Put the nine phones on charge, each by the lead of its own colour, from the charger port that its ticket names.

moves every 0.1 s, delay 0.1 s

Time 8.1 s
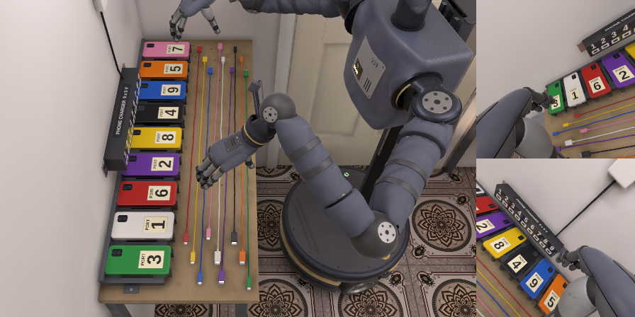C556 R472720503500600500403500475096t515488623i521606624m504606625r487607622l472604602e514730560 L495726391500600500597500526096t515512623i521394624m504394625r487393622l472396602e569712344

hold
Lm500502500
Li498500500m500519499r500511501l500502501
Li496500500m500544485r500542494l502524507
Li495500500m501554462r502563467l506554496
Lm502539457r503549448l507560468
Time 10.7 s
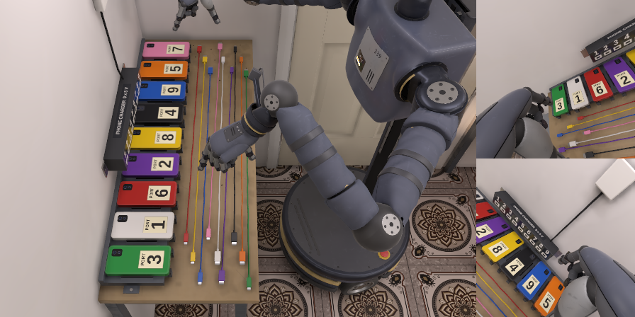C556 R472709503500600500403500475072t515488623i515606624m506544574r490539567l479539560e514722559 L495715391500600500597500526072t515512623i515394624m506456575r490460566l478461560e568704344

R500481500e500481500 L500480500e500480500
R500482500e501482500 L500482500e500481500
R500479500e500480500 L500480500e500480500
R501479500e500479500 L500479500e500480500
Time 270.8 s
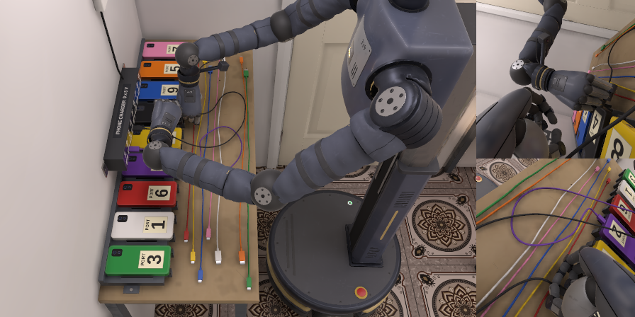C556 R468783482495594534502534406000t520540607i519553608m507544570r490541562l479539556e535730525 L448758462461562568451549428001t517465607i518441608m506457574r490460566l479461559e520725378

Rt499510494m500500499r500500499l500501499
Ri502491495
Rt500511493m500500499
Ri502490494
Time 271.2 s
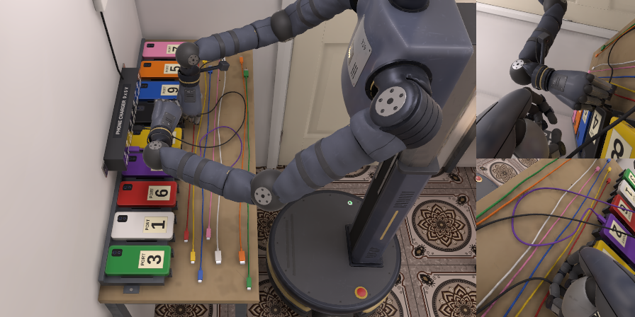C556 R468783483495594534502534406000t519540607i519553608m507544569r490541561l478540555e536730525 L448758462461562568451549428001t517465607i518441608m506457574r490460566l479461559e520725378

Rt500512492m500500499r499500499
Rt500513492i502489493
R500500499497500500500i502488493l501500499
R500500500494500501500t500514491i502488492m500500499
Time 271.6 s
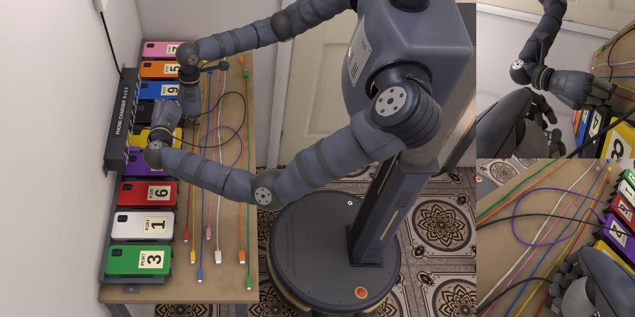C556 R468783483495594534502534406000t520540607i520553608m507544568r490541560l478540555e536730525 L448758462461562568451549428001t517465607i518441608m506457574r490460566l479461559e520725378

R500500501491500500500i502487492r500501499
R501500500489500500500t501515490i503487491l500500499
R500500500491500500500i503486491m500500499
R500500500494500500500t501516489i503486490r500500499
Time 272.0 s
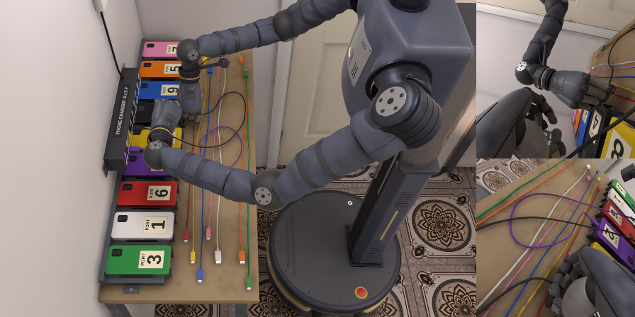C556 R468783482495598522502522402000t519540607i519553608m507544567r490542559l479540554e538731527 L448758462461562568451549428001t517465607i518441608m506457574r490460566l479461559e520725378

Rt501517489i503485490
Rt501517488m500500499
Rt501518488i503484489r500501499
Rt501518487l500501499
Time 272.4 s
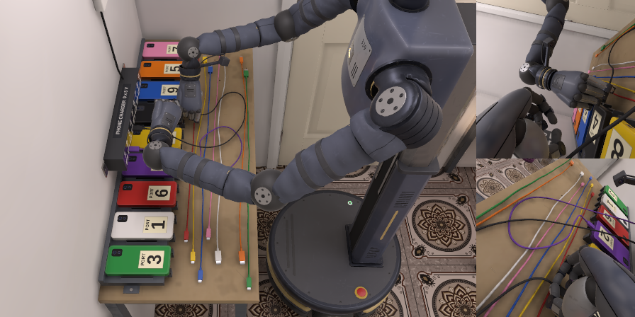C556 R468783482495599516502516401000t519541607i519553608m507544566r490542559l478540553e539732527 L448758462461562568451549428001t517465607i518441608m506457574r490460566l479461559e520725378

Ri503484489m500501499r500501498
Rt500514491i502487492m500501498l500501498
R500500500499500500500t500511493i502490494
R500500500495500500500t499508495i501492496m500500498r500501499
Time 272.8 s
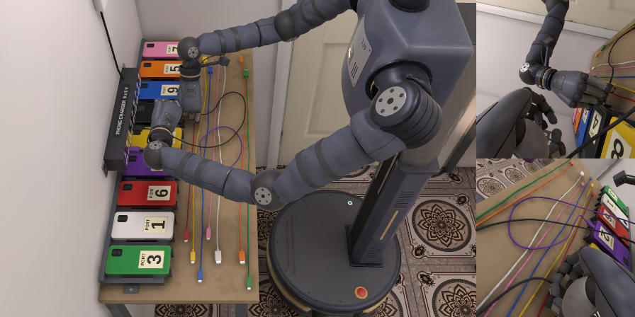C556 R468783482495599516502517401000t519541607i519553608m507545564r490543557l478541552e539732527 L448758462461562568451549428001t517465607i518441608m506457574r490460566l479461559e520725378

R501500501491500500500t499507496i501494497
R501499502487500500500t499506496i501495497
R500499502484500500500t499505496m500500501
R500499502482500500500t499505497i501496498r500499501l501500501
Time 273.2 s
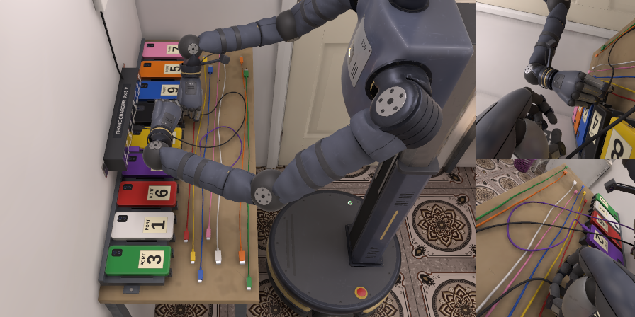C556 R468783481495600504502504400000t519540608i519553609m507545562r490543556l478542551e541732528 L448758462461562568451549428001t517465607i518441608m506457574r490460566l479461559e520725378

R500500501482500500500t499504497m500499503r500499502l501499502
R500500501483500500500i501497498r500499502
R501500501483500500500m500499503r500499502l500499502
R501500501483500500500t498504498m500500503r500499502l500499502
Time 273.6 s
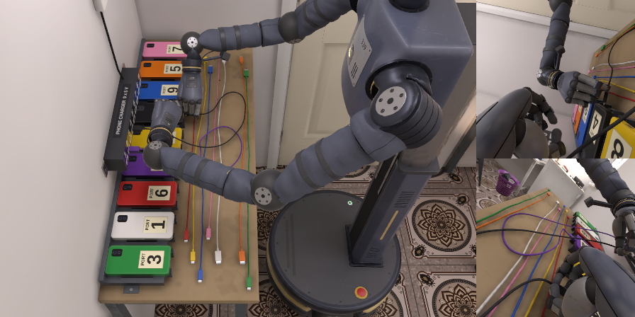C556 R468783481495597477502477403000t519540607i519553609m507544565r490542558l479541553e543734528 L448758462461562568451549428001t517465607i518441608m506457574r490460566l479461559e520725378

R500501501484500500500r500499502
R500501500487500500500l501500502
R500500500492500500500m500500501r500500501
Rt498503498r500500501
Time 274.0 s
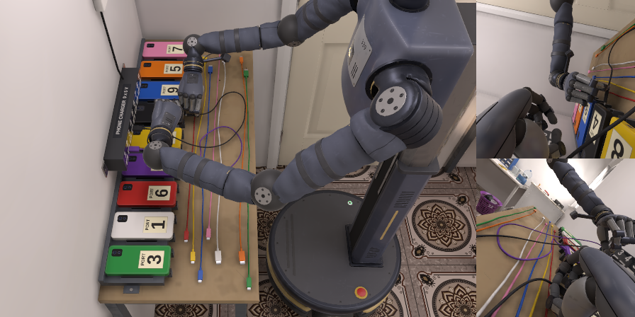C556 R468783481495589455502455411000t519540607i519554608m507544568r490541560l478540555e543735525 L448758462461562568451549428001t517465607i518441608m506457574r490460566l479461559e520725378

Rm500500501
R501500500500500499500
hold
Rm500500501r500500501
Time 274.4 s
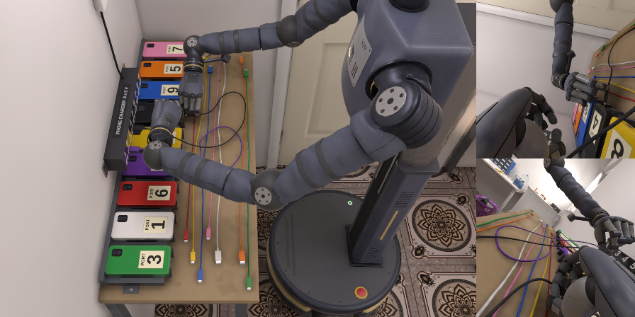C556 R468783481495588452502452412000t519540607i519554608m507544569r490541561l479540556e542735525 L448758462461562568451549428001t517465607i518441608m506457574r490460566l479461559e520725378

hold
Rt499507496i501494497
Rt500514491i502488492m500500499r500500499
Rt501520485i503482486m500500497r500500497l500500498
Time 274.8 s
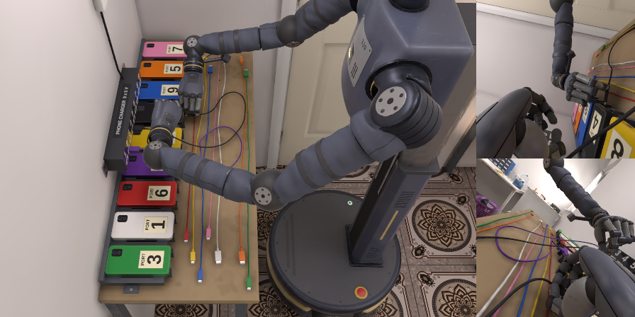C556 R469783481495588452501452412000t520540607i519553608m507544570r490541562l479540556e542735525 L448758462461562568451549428001t517465607i518441608m506457574r490460566l479461559e520725378

Rt502521484i504481485
Rt501517488i503484489m500500497r500500497l500501498
Rt500512492i502488493m500500497r500501497l500501498
Rt500511493i502490494m500500497l500501498
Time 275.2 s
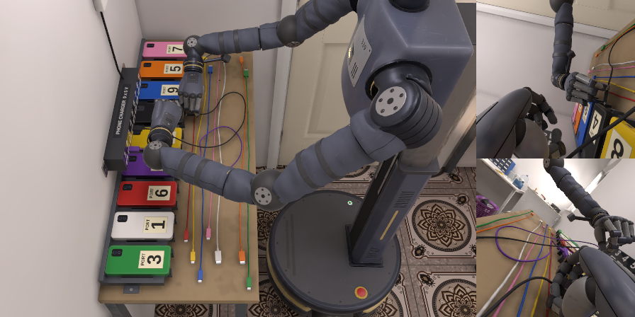C556 R469783481495588452501452412000t519541607i519553608m507544566r490541559l479541553e542735525 L448758462461562568451549428001t517465607i518441608m506457574r490460566l479461559e520725378

R500500500501500501500m500500497r499501498l500501498
R500500499504499501500m500501498
R500499499507499501500r500501499
R499499499511499502500r500501499
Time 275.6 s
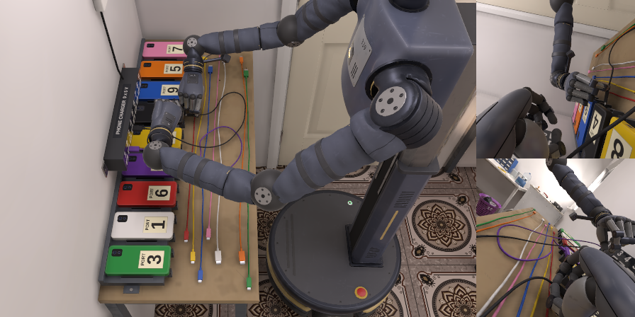C556 R468783480495590456503456410000t519541607i519553608m507545563r490542556l478542551e542735525 L448758462461562568451549428001t517465607i518441608m506457574r490460566l479461559e520725378

R500500499514498502500
R500499499514498502500
R500499499514498502500
R500500499514498502500
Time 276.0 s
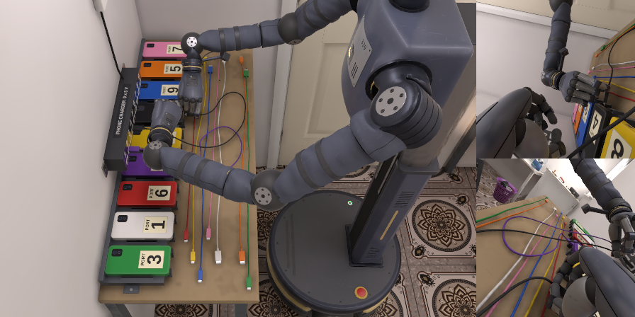C556 R468783481493596474506475403000t519541607i519553608m507545562r490543556l478542551e543734527 L448758462461562568451549428001t517465607i518441608m506457574r490460566l479461559e520725378

R500500499513498502500
R500500499510498502500
R500500499507499502500
hold
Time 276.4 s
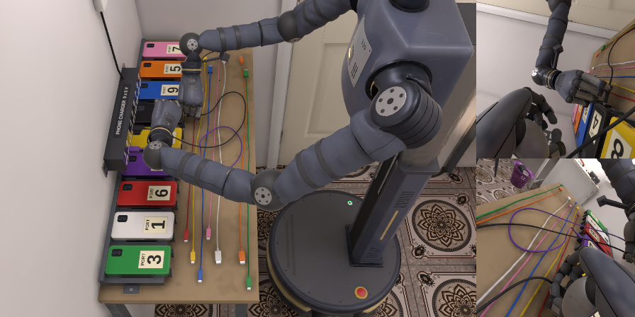C556 R468783481491599492509492401000t519541607i519553608m507545562r490543556l478542551e542733528 L448758462461562568451549428001t517465607i518441608m506457574r490460566l479461559e520725378

hold
hold
R500499500503500500500
R499499500505501500500
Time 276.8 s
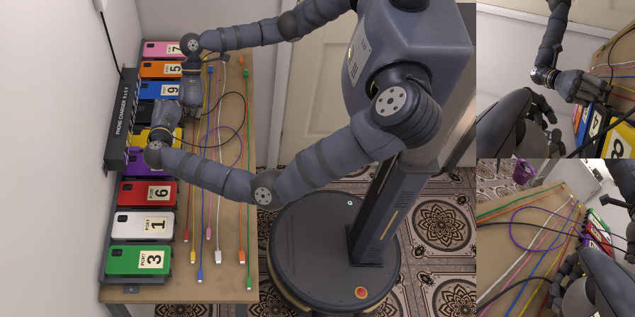C556 R468783481490599494509495401000t519541607i519553608m507545562r490543556l478542551e542733528 L448758462461562568451549428001t517465607i518441608m506457574r490460566l479461559e520725378

R497499499506501500500
R497499499505501500500
R496499499
R495500500501500501500
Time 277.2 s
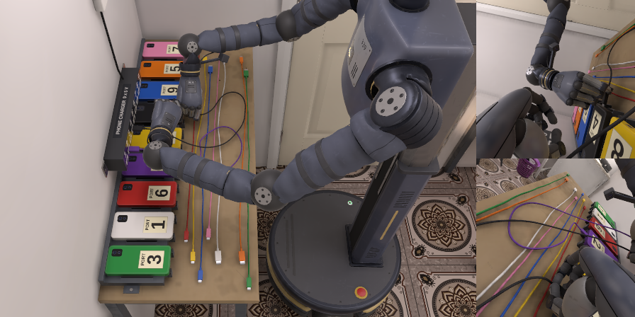C556 R467783481490600502508502400000t519541607i519553608m507545562r490543556l478542551e540732528 L448758462461562568451549428001t517465607i518441608m506457574r490460566l479461559e520725378

R495500500t500512492i502489493
R494499500t501514491i503487492
R495499500500500500500t501516489i503485490
Rt501518487i503483488
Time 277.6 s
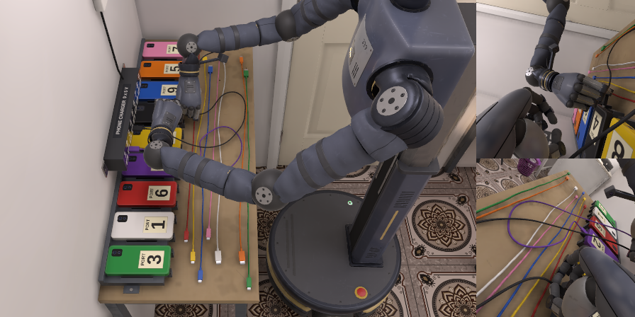C556 R466783481490599502508503400000t519541607i519553608m507545563r490543556l478542551e540732528 L448758463461562568451549428001t517465607i518441608m506457574r490460566l479461559e520725378

Rt501520486i504482487
Rt502522484i505480485
hold
R495500500
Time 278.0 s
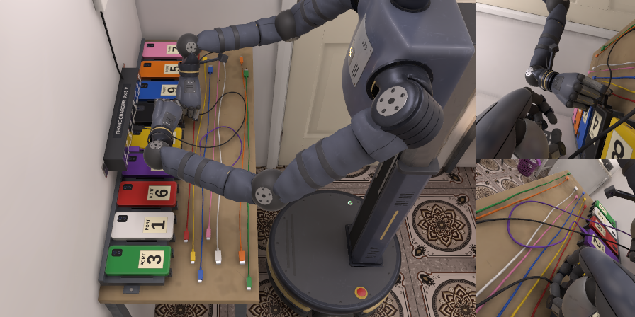C556 R466783481490599502508503400000t519541607i519553608m507545562r490543556l478542551e539732528 L448758462461562568451549428001t517465607i518441608m506457574r490460566l479461559e520725378

R494501500
R493501500
R491500499
R490499499
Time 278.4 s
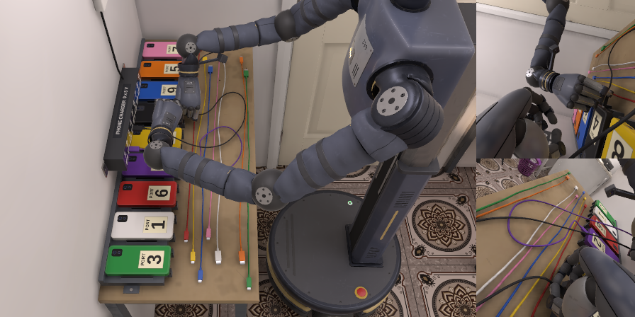C556 R466784482490599502508503400000t519541607i519553608m507545562r490543556l478542551e539732527 L448758462461562568451549428001t517465607i518441608m506457574r490460566l479461559e520725378

R490499499
R491499499
hold
hold
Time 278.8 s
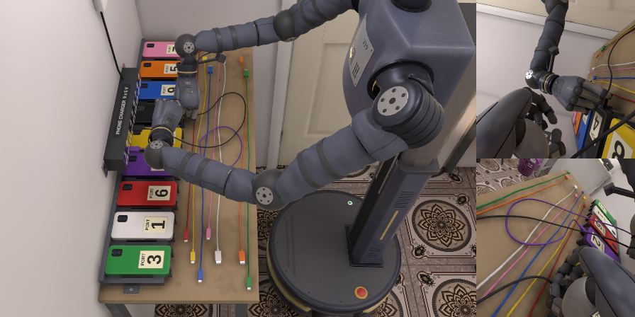C556 R465783482490599503508503400000t519541607i519553608m507545562r490543556l478542551e538731527 L449758463461562568451548428001t517465607i518441608m506457574r490460566l479461559e520725378

hold
R494499499t501520486i504483487m500500501r500500501 L502501500500498498500i500499500
R497499499t500510492i502491493m500500504r500499502l500500502 L508499499500495497500
R500499499t499499498i500501499m499499508r500499505l501497505 L515498496499491495500
R502499499t498495499i499505500m499500508r500498506l501497507 L522497492499488493500e523512465
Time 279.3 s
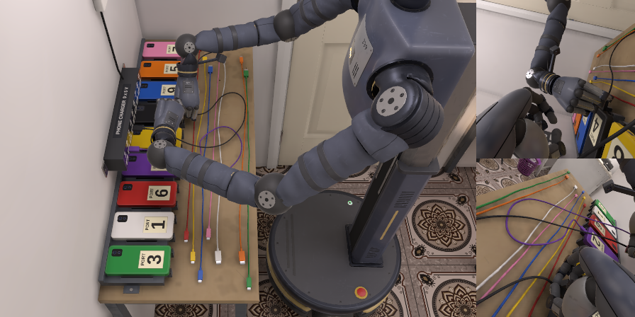C556 R465783482490599502508503400000t519541607i519553608m507545564r490543557l478542552e538732527 L450757463460563567454549426001t517465607i518441608m506457574r490460566l479461559e522727375

R504498500t498495500i499506500m500500506r500499504 L527497485500486491500i500501500e526509458
R506496500t498495500m500500502l500500504 L528497478500485491500
R508490500t499498500i500501500m500500502r500500502l500500502 L528498474500485491500
R510483501 L527499472500485491500
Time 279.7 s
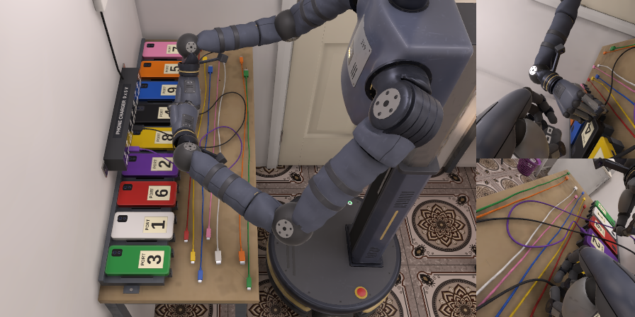C556 R466782481490599502508503400001t518535606i519559608m506544572r490541563l479539559e540732528 L460757455455569557477552418001t517465607i518441608m506457574r490460566l479461559e533731357

R513476502500501500500t500501500r500500502 L527499471500485491500
R515471504500502500500m500499501r500500502 L527499471499485491500
R514473509500506500500 L526499471500485491500
R513481515500510500500r500499501 L523499471501485491500
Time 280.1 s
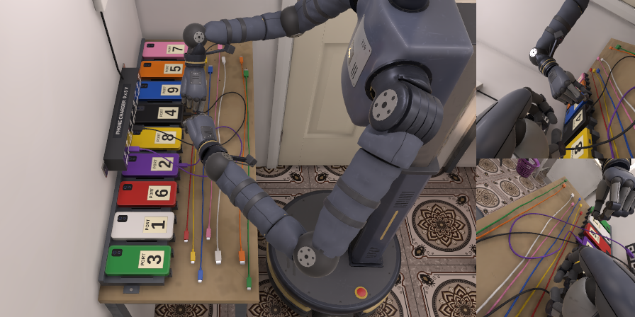C556 R472772482489599502507503400001t517535606i519558608m506544574r490541565l478539560e544732533 L472757442453576545504553415001t517465607i518441608m506457574r490460566l479461559e543726338

R511490521500514500500 L516502471500485491500
R510496525500517500500 L507505470499485491500
R509499526500518500500 L500507469499485491500
R508499526500518501500 L496509469499485491500
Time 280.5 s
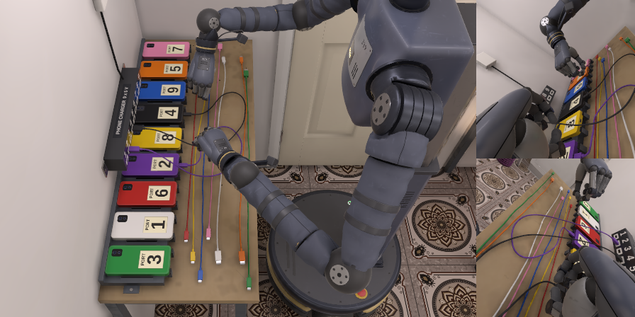C556 R477767491490599505486503401000t518536606i519558608m506543574r490540566l478539560e553732541 L480757429454582535529551419001t517465607i518441608m506457574r490460566l479461559e559729332

R506499526500518501500 L494509470499485491500
R504500526500517501500 L494508470499484491500
R501502526500517501500e519501505 L495508470498484491500
R498502526500518500500 L495509470499485491500
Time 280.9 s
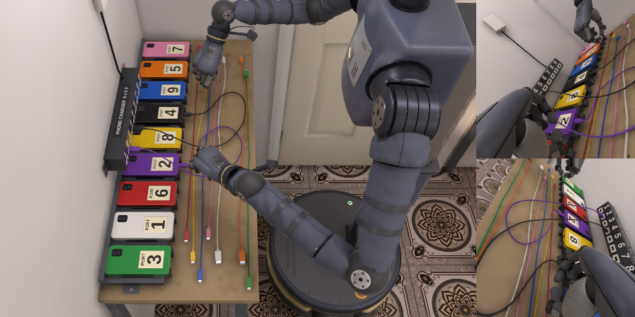C556 R480766502490599507460503408000t518536606i519558608m506543574r490540566l478539560e564732547 L478761415459588524554544428001t517465607i518441608m506457574r490460566l479461559e569732333

R495503525501518500500 L494509470499485491500
R494503525501518501500 L494509469499485491500
R494503526501518501500 L495508469499485491500
R494502526501517501500 L495508470499485492500
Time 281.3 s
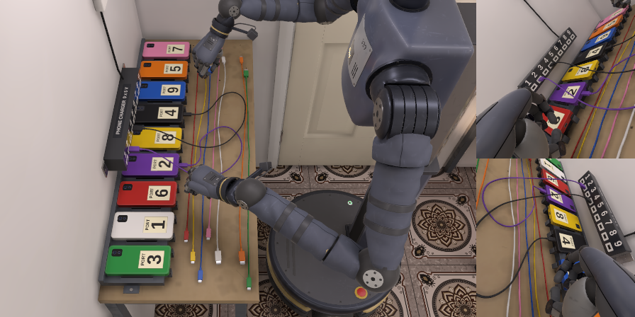C556 R478768514492599510436503423000t518536606i519558608m506543574r490540566l478539560e570732548 L476765401468594514574535443001t517465607i518441608m506457574r490460566l479461559e574734335

R494503526500517501500 L494508470498485492500
R494503526500518501500 L494509470498485491500
R494503526501518500500 L495509469499485491500
R494503525501518501500 L496509469499485491500
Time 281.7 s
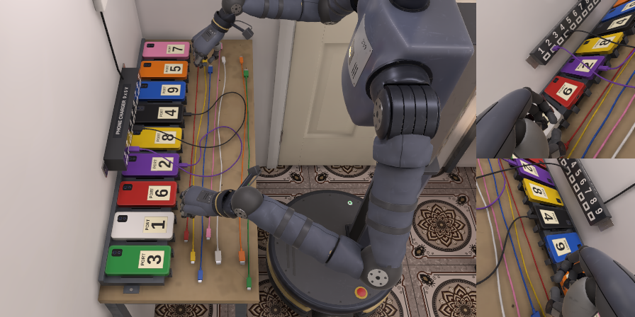C556 R476769526494599512418502443000t518536606i519558608m506543574r490540566l478539560e574733548 L474769387478597506589523461001t517465607i518441608m506457574r490460566l479461559e576736337

R495504525500518501500 L496511469499485491500
R495506526500517501500 L497511470499485491500
R496509526501517501500 L497511471499486492500
R497511525501518501500e501508489 L497510474499487493500
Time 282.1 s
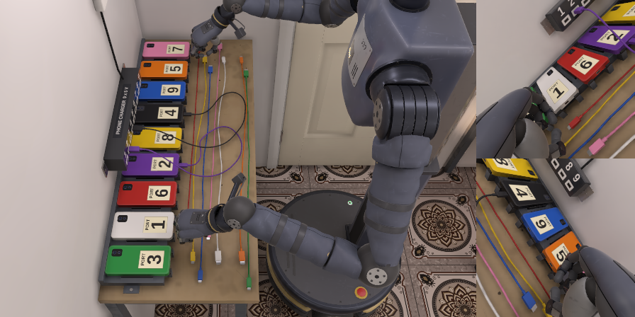C556 R473771537496599514406501467000t518536606i519558608m506543574r490540566l478539560e575734547 L472774373491600502598509483001t517465607i518441608m506457574r490460566l479461559e575737338

R498512524501517500500e500509488 L498507479499490494500
R498511523501515500500 L499505486499493496500
R498508518500512501500
R499506511500508501500 L500500499
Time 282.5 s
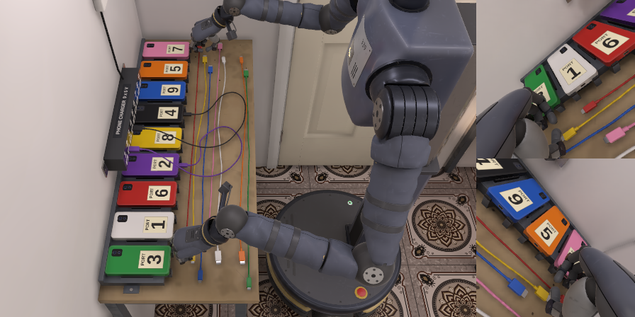C556 R472776548499599515400501492000t518536606i519558608m506543574r490540566l478539560e575737542 L472777364500600500600500499001t517465607i518441608m506457574r490460566l479461559e573737339

R500503505
hold
hold
hold
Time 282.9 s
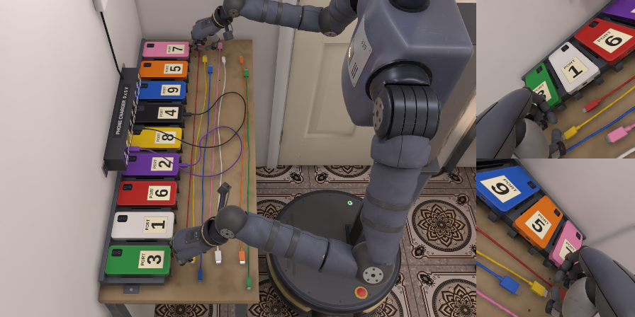C556 R472777551500599515400500499000t518536606i519558608m506543574r490540566l478539560e575738541 L472777363500600500600500499001t517465607i518441608m506457574r490460566l479461559e573737339

R500504498t500493501i499507500 L500504503
R500509496 L500509506500499500500
R500515493501499500500t500495500 L500514509500498499500
R500518491501498500500 L500516511500498499500
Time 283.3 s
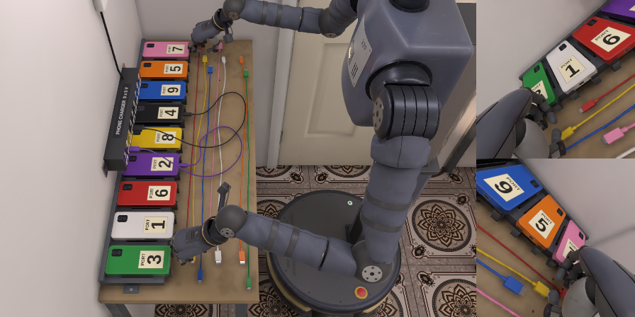C556 R472780550500599516400500499009t517530607i518564608m506543574r490540566l478539560e575739540 L472780365500600500600500500001t517465607i518441608m506457574r490460566l479461559e573738341

R500517492 L500514510500498500500
R500514495500499500500 L500509506
R500511497 L501505503
R500509497 L500503501
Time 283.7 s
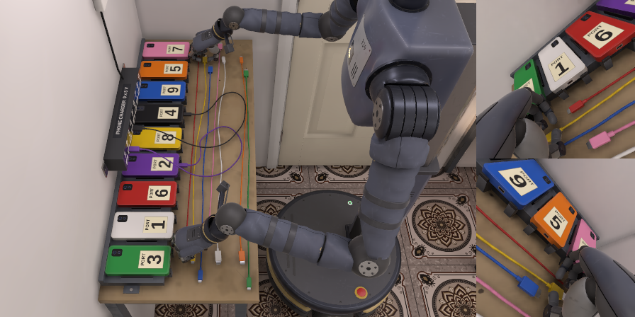C556 R472787547500599516400500496010t517529606i518565608m506543574r490540566l478539560e575740538 L472785369500600500600500502001t517465607i518441608m506457574r490460566l479461559e573741345

R500505496 L500503500
R500502496 L500503500
hold
R500500499
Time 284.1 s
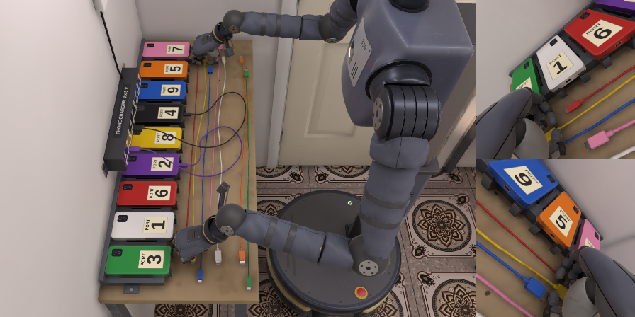C556 R472789546500599516400500496010t517529606i518565608m506543574r490540566l478539560e575741537 L472787369500600500600500502001t517465607i518441608m506457574r490460566l479461559e573741345

Rt500504500i500496500 L500500500
Rt500505500i500495500
hold
Ri500496500
Rt500501500
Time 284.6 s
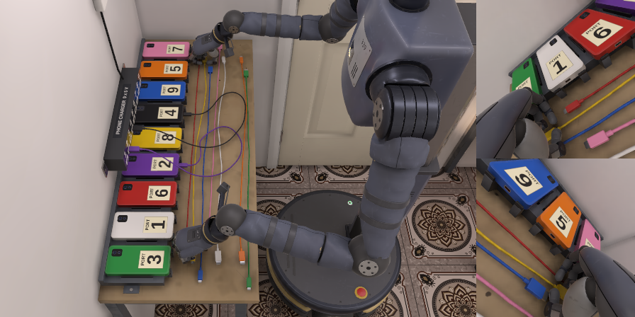C556 R472789545499599516400500496004t518534606i518561608m506543574r490540566l478539560e575741537 L472787369500600500600500502001t517465607i518441608m506457574r490460566l479461559e573741345

Rt500498499i500498499
Rt501506496i502492496m500500498r500501498l500500498
Rt500501499i500497499m500501500r500501500l501500500
Rt501507497i501493497m500500498r500500498l501501498
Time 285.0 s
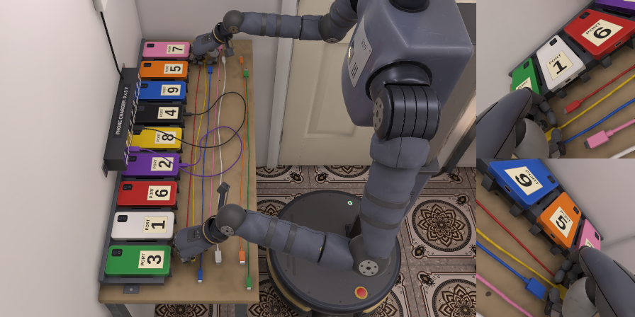C556 R472789545500599516400500496000t518535605i519557606m506543573r490540565l478539559e575741537 L472787369500600500600500502001t517465607i518441608m506457574r490460566l479461559e573741345

Rt500498502i499504502m500500501r500500501l500500501
Rl500500501
L500501500
L500503500
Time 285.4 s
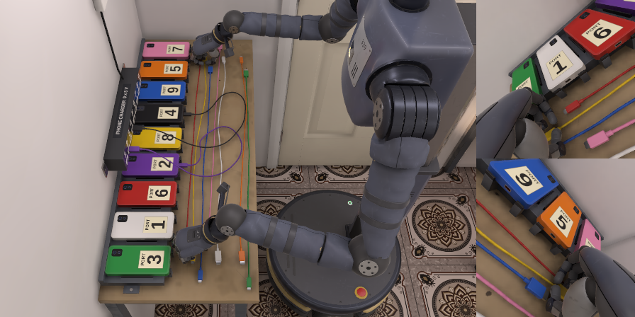C556 R472789545500599516400500496000t518537605i519557607m506543573r490541565l479539559e575741537 L472787369500600500600500502001t517465607i518441608m506457574r490460566l479461559e573741345

R500501500 L500505500
R500502500 L500506500
R500503500 L500506500
R500504500i500501501 L500506500
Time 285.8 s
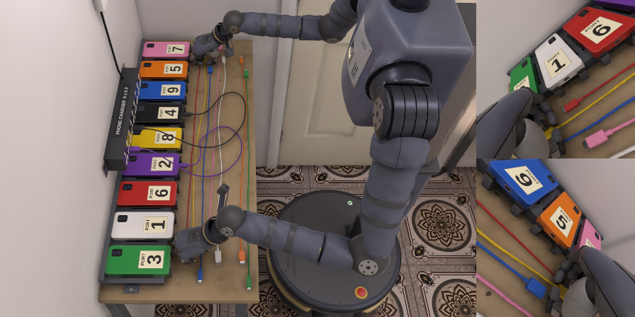C556 R472789545499599516400500496000t518535606i518558607m506543574r490541566l479539560e575741536 L472789369500600500600500502001t517465607i518441608m506457574r490460566l479461559e573741346

R501505500 L500505500
R501505500
Ri499502502 L500505500
hold
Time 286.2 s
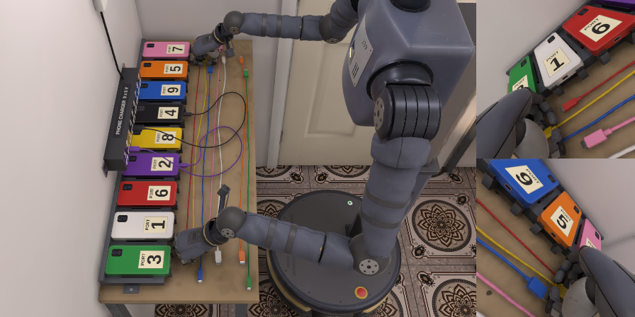C556 R472790546499599516400499496001t518535606i519558607m506543574r490541566l479539560e575741536 L472790369500600500600500502001t517465606i518442607m506457574r490460566l479461559e573741346

Rt500504500i500497501 Lt500496500i500504501
R500504500i500496501
Li500504501
Rt500502500i501496500 L502505500t500498500i500505500
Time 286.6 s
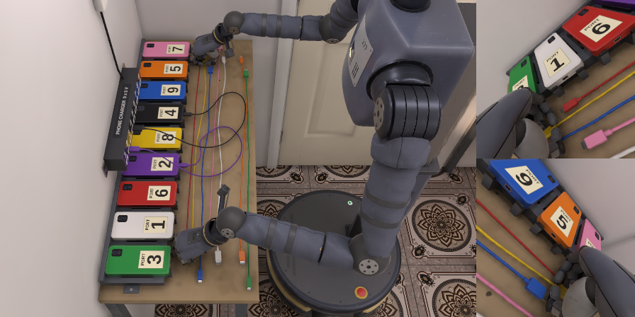C556 R472790545498599516400499496000t518538606i519557607m506543574r490541566l479539560e575741536 L471790369499600500600501502000t517462606i519444608m506457574r490460566l479461559e573741346

Rt500502500i501496500 Lt500497500
Rt500503500i501496500 Lt500497500i500504500
Rt499503500i500496500 Lt500496500i500504500
Rt499504500i499500500 Lt500495499i501505499
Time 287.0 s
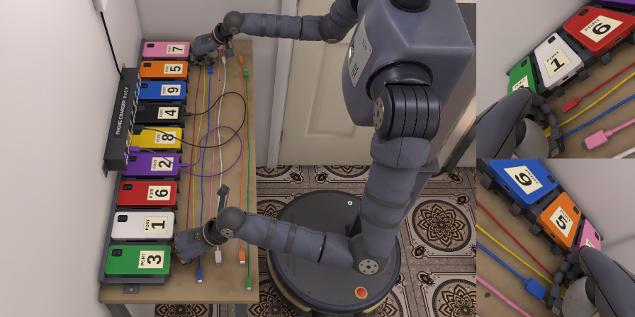C556 R471789546498599516400499496000t518540606i519554608m506543574r490541566l479539560e575741536 L471790369499600500600501502000t517461607i519446608m506457574r490460566l479461559e573741346

Rt500500499i500499500 Lt501496497i501504498
Rt501508495i502492495m500500499r500500499l500500499 Lt502488492i503511493m500500498r500500498l500500498
Rt502515490i503484490m500500497r500500497l500500497 Lt503481486i504518487m500500497r500500497
Rt503520486i504480486l501500497 Lt503479485i504519486m500500497r500500497l501500497
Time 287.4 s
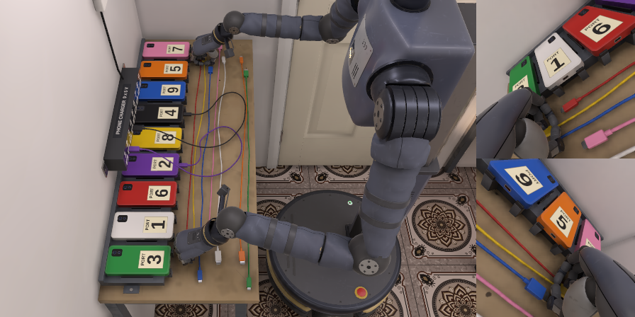C556 R472790546498599516400499496000t518541606i519554608m506543574r490541566l479539559e575741536 L471790369499600500600501502000t518460607i519447608m506457574r490460565l479461559e573741346

Rt503520486m500500497r500500497 Lm500500497r500500497
Rm500500497r500500497l501501498 Lm500500497r500500497l501500498
R502503500m500500497l500500498 L502503500m500500497r500500497l500500498
R502500500m500500497r500500497l500500498 L502500501m500500497r500500497l500500498
